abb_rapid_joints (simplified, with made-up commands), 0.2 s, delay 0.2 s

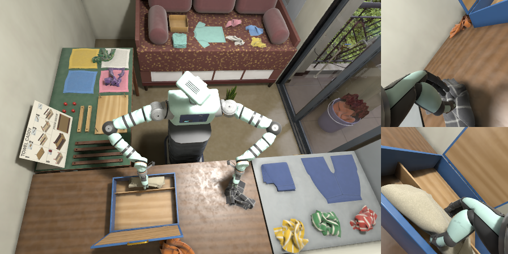R joints 34 84 -55 120 52 -54 78, 428 -339 84, -5 0 -100, 100 5 -5, 39, tips 13 9 104, 18 61 105, 3 60 106. L joints 82 78 -95 118 66 -53 81, 479 254 143, -9 2 -100, -98 18 9, 22, tips 13 -22 104, 18 -57 105, 4 -57 105. Torso joints 260. Base. Camera 760 -206 1580, -44 13 -89, 10 99 9
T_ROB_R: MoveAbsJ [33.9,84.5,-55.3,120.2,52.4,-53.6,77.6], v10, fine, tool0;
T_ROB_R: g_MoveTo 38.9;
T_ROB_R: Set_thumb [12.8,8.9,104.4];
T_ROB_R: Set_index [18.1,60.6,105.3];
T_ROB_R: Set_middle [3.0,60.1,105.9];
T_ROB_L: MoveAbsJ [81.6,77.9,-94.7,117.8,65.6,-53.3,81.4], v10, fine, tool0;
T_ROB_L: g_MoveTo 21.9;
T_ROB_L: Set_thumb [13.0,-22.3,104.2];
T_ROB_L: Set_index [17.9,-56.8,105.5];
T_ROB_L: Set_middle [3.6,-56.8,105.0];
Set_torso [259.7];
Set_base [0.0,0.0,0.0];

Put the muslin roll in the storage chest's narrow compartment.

T_ROB_R: MoveAbsJ [32.7,83.3,-55.4,119.5,50.5,-53.5,78.6], v30, fine, tool0;
T_ROB_R: g_MoveTo 24.4;
T_ROB_R: Set_thumb [13.9,32.7,100.4];
T_ROB_R: Set_index [17.7,46.9,101.5];
T_ROB_R: Set_middle [3.5,51.2,103.0];
T_ROB_L: g_MoveTo 22.0;
T_ROB_L: Set_thumb [13.2,-22.9,104.7];
T_ROB_L: Set_index [18.0,-56.6,105.8];
T_ROB_L: Set_middle [3.5,-56.7,104.8];
Set_base [0.0,0.1,0.0];
